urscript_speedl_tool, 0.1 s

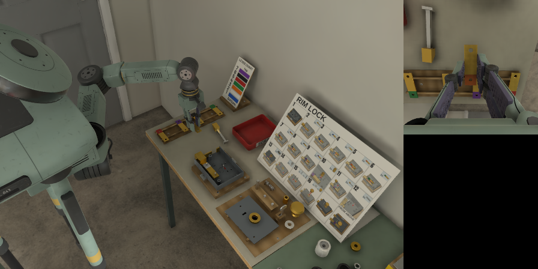R -44 1032 1065, 7 99 -9, -83 0 -55, 21. Base. Camera 1106, -1 72 70, 100 1 0

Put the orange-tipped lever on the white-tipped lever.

speedl(in_tool([0.247, 0.073, -0.002, 0.00, 0.00, 0.00]), a=5)
rq_move(229)
set_base([0.000, 0.000, 0.00])
